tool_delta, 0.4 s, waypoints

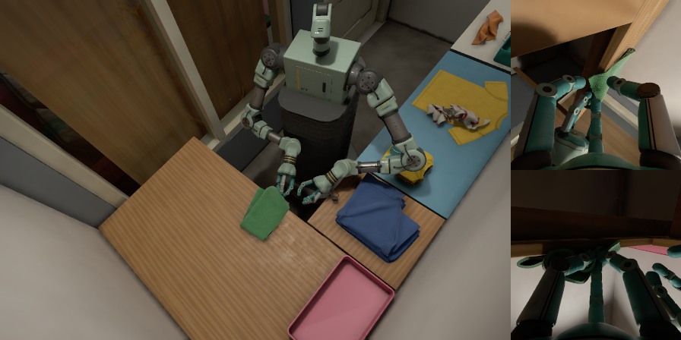R -99 1416 592, -29 29 -91, 78 -48 -40, 2, tips 0 -10 147, 8 6 149, -5 5 148. L 5 1405 555, -81 43 -39, 19 -45 -87, 38, tips 0 27 147, 23 -13 146, -23 -13 146. Base. Camera 2204, -14 88 45, 99 16 0

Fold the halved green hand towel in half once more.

R491500498500500500538t500530480i465478467m534479467 L502496503498499499501t500500500i500500500m500500500 B500500500
